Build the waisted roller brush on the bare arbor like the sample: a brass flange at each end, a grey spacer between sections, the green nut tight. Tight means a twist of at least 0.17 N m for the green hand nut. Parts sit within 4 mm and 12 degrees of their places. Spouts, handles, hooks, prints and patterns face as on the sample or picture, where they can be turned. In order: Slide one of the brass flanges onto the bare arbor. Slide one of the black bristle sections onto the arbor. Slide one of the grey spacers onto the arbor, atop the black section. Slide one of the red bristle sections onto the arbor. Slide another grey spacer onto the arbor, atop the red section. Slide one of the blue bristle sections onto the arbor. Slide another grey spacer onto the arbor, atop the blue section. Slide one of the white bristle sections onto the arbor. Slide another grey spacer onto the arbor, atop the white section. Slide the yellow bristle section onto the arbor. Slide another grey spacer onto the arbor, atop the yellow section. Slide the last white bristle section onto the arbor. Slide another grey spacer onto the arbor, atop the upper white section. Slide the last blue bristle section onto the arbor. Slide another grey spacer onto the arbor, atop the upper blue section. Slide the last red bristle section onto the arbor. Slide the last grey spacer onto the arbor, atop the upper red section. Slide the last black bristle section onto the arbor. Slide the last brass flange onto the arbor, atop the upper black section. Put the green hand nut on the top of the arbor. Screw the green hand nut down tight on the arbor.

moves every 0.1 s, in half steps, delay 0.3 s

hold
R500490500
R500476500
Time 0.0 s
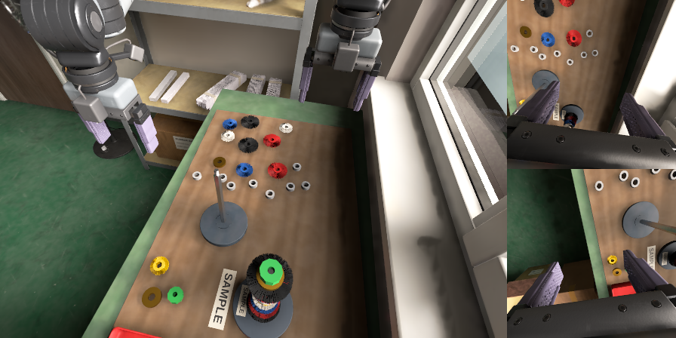C550 R442581338500600500598500478094e443523429 L540566355500600500598500478094e569524439

R500468500
R500468500
R500476500
hold
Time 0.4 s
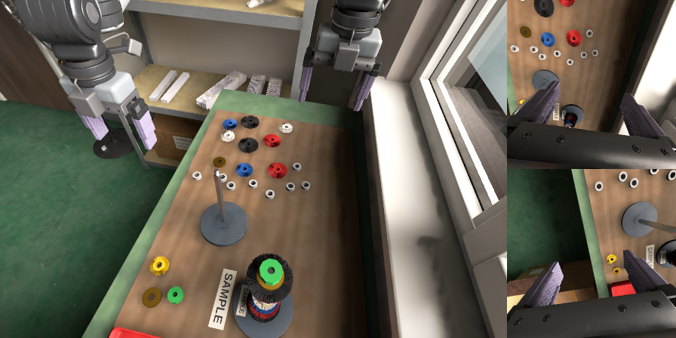C550 R442578338500600500597500478094e443523429 L540566355500600500597500478094e569524439

hold
hold
B500499502
B501495507
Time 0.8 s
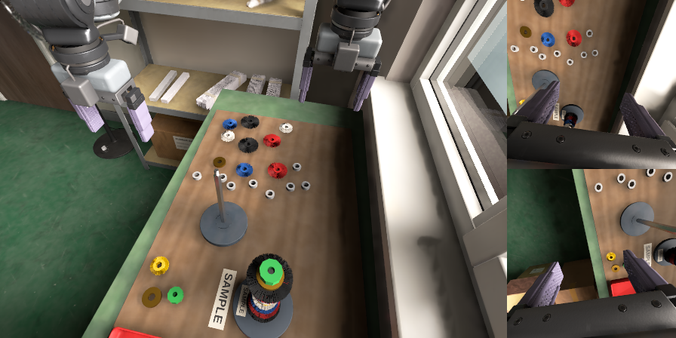C550 R442574338500600500597500478094e443523429 L540566355500600500598500478094e569524439

B503490515
B504484523
B505479530
B507475536
B509471543
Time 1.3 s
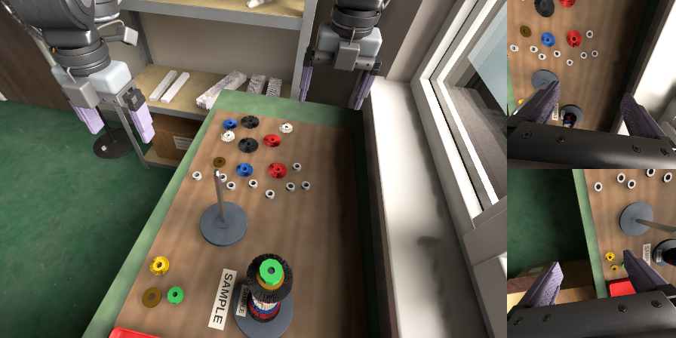C550 R442574337500600500598500480094e441523427 L540566355500600500598500480094e567524441

B510467549
B511463555
B512459561
R500498500 B513456566
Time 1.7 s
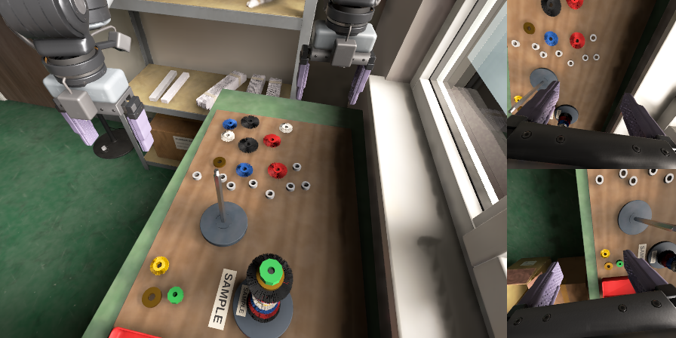C550 R443574330500600500600500491094e433523420 L538566359500600500600500491094e556524447

B515453570
B516451573
B516449576
B517447579
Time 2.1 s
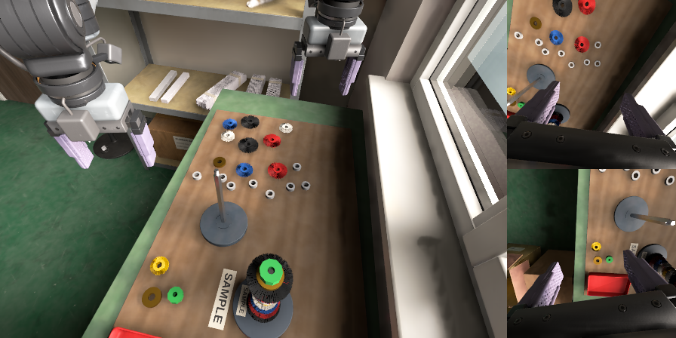C550 R447574319500600500600500509094e420523405 L535566365500600500600500509094e537524454

B518445581
B518444583
B518445583
B518446582
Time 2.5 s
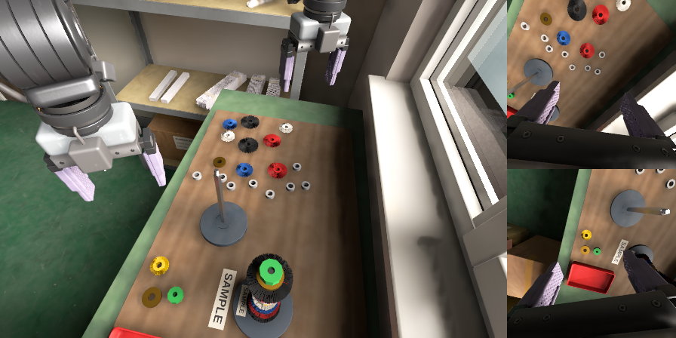C550 R455574306500600500595500532094e409523383 L530566371500600500595500532094e511524458

B518445582
B517446580
B516448578
B516450575
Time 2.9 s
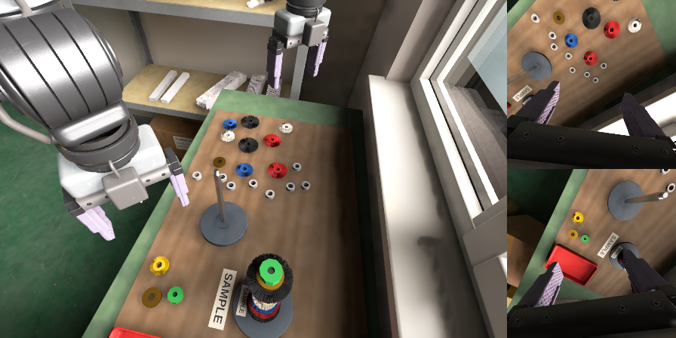C550 R467574294500600500584500555094e403523357 L523566376500600500584500555094e482524456

B515452571
B514454568
B513457564
B512461558
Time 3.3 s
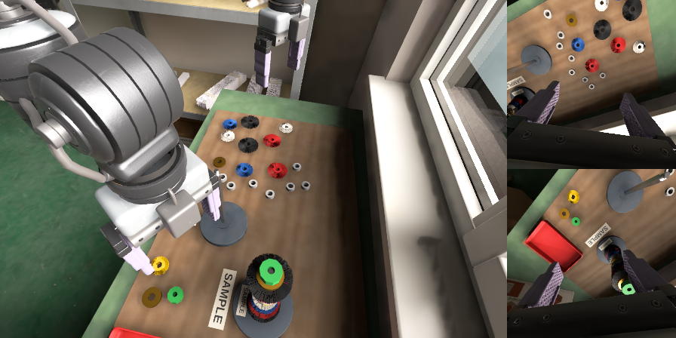C550 R480573286500600500568500573094e403523332 L515566379500600500568500573094e457524447

B511465552
B509469547
B508473540
B506477533
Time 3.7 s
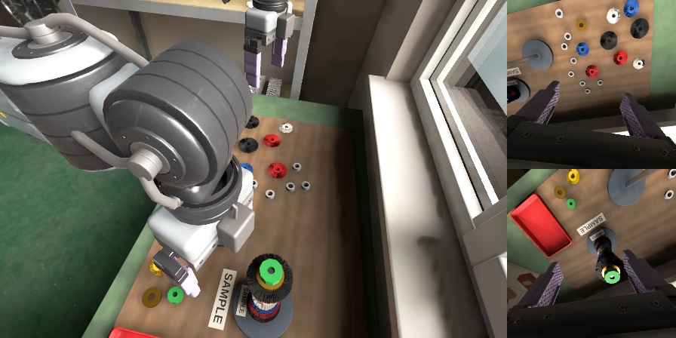C550 R493573282500600500552500585094e407523312 L509566380500600500552500585094e438524435

B505482526
B503487519
B502492512
hold
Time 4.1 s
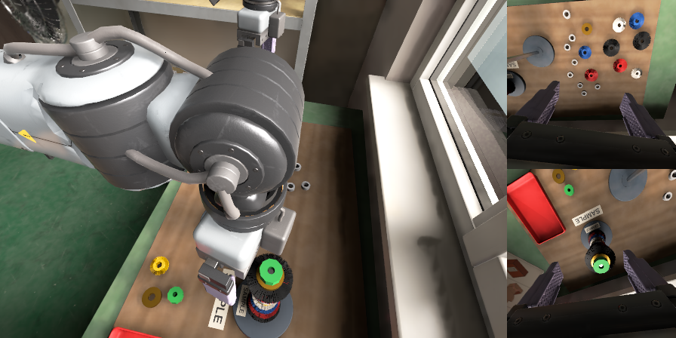C550 R501573280500600500541500591094e413523300 L505566380500600500541500591094e427524426

hold
hold
hold
hold
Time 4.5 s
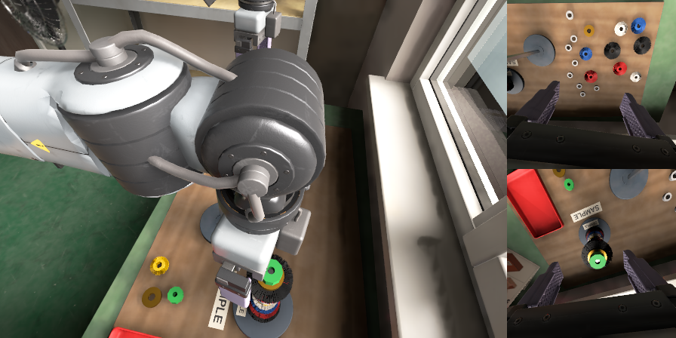C550 R504573280500600500537500593094e415523296 L503566379500600500537500593094e424524422

R484502487498494494460 L500516506500518500486
R466504475495484487460 L499530513500536500500
R459510471489464483460 L494538517500554500500
R464514473486444482500 L498540518500568500500
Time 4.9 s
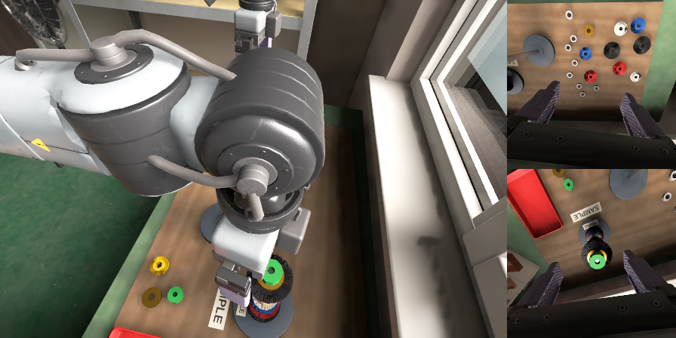C550 R503573280501600500537500593094e414523296 L503566380500600500539500592094e424524423

R466518479483432483472 L498540518499574498500
R469520480480430487500 L497542520500576494500
R467524483478430487500 L496542523500576485500
R470524484476430488500 L498542522500574478500
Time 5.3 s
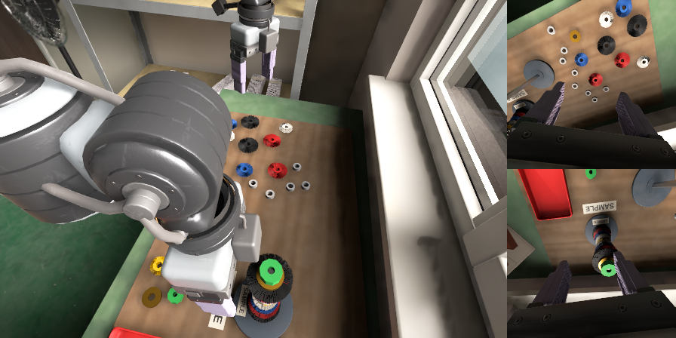C550 R495576274514599494506505600059e401525296 L503575383500600500575500566080e420523420

R468528485475432491500 L497542525501572474500
R471530486473432491500 L501540523502572471500
R471530488468434491500 L502540523505570470500e538458646
R470532488467434492500 L502540521509570468500e561446644
